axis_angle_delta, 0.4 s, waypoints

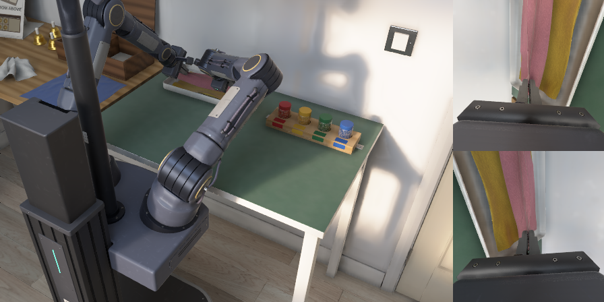R 666 2 66, 71 3 -70, 70 2 71, 2. L 659 208 63, 71 2 -71, -71 -3 -71, 3. Base. Camera -648 -713 912, 69 38 -61, 50 -87 2

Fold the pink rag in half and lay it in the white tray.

right position: -3.5 -0.2 -2.9; gripper: 0.0
left position: -3.6 -0.2 -2.9; rotation: 0.27 0.93 0.26 0.2
base: 0.0 0.0 0.0
